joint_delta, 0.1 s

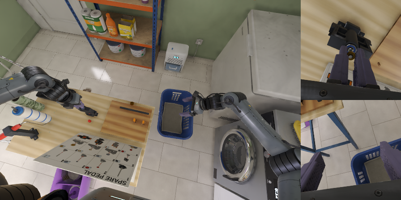R joints 51 40 -72 75 -57 12 -148, 498 -136 94, -3 65 -76, 99 -8 -11, 94. L joints 81 83 -106 110 -67 -9 -48, 345 464 160, -1 0 -100, 27 -96 0, 14. Torso joints 537. Base. Camera 214 13 844, 35 8 -93, 23 -97 0

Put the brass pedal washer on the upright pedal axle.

L484491494487522495494497
